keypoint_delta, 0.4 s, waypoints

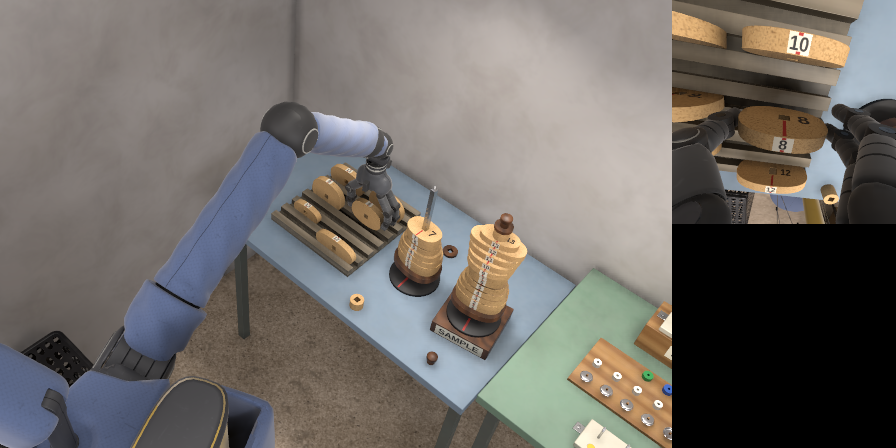R 204 1556 1511, 1 100 1, 80 0 -60, 112, tips 0 -67 177, 15 73 178, -15 64 180. Base. Camera 1645, 5 73 68, 100 -7 0

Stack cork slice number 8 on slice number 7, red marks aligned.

R449404488624511512567450505t500510500i500499500m500484501 B500500500
